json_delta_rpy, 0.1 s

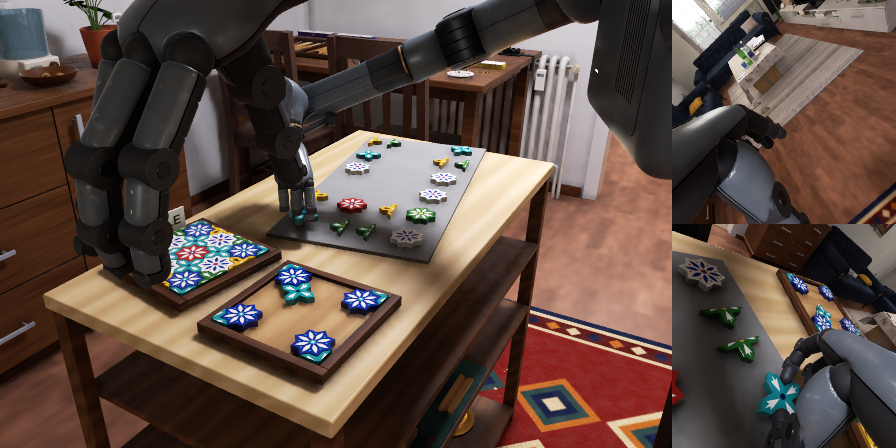R 554 -277 806, 0 0 -100, -32 95 0, 15, tips 17 24 108, 26 66 109, 6 44 72, -13 40 64. L 429 443 1162, 0 1 -100, -49 -87 0, 96, tips 17 13 122, 29 -106 123, 6 -107 125, -18 -107 121. Base. Camera 315 716 1285, 16 -89 -44, -99 -17 -1

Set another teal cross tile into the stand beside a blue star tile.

{"right": {"position": {"x": -0.7, "y": 12.6, "z": 7.2}, "rotation": {"roll": 0.0, "pitch": 0.2, "yaw": -0.5}, "grip": 0.00, "middle": {"middle_x": 0.0, "middle_y": 0.0, "middle_z": -0.9}, "ring": {"ring_x": 0.0, "ring_y": 0.0, "ring_z": -0.9}}}
